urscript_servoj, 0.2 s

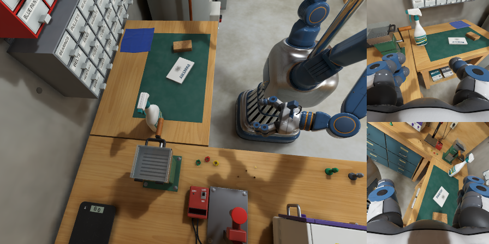R joints -7 14 -4 85 45 83 -31, 446 -52 1201, -3 89 -45, 89 23 40, 115, tips 0 -72 116, 15 70 117, -15 70 117. L joints 39 -7 -27 104 65 71 -22, 341 507 1142, 91 -24 -33, -26 -97 0, 73, tips 0 49 116, 15 -47 117, -15 -47 117. Torso joints 71. Camera 515 807 1762, 13 -37 -92, -99 -12 -9
servoj([-0.1288, 0.2444, -0.0621, 1.4886, 0.7804, 1.4415, -0.5452]) # right
rq_move(0) # right
set_thumb([0.000, -0.072, 0.116]) # right
set_index([0.015, 0.070, 0.117]) # right
set_middle([-0.015, 0.070, 0.117]) # right
servoj([0.6770, -0.1174, -0.4709, 1.8113, 1.1357, 1.2373, -0.3795]) # left
rq_move(91) # left
set_thumb([0.000, 0.049, 0.116]) # left
set_index([0.015, -0.047, 0.117]) # left
set_middle([-0.015, -0.047, 0.117]) # left
set_torso([0.071])

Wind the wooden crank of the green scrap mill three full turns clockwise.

servoj([0.6395, -0.0988, -0.4360, 1.8359, 1.1962, 1.1034, -0.5535]) # left
rq_move(139) # left
set_thumb([0.000, 0.037, 0.116]) # left
set_index([0.015, -0.035, 0.117]) # left
set_middle([-0.015, -0.035, 0.117]) # left
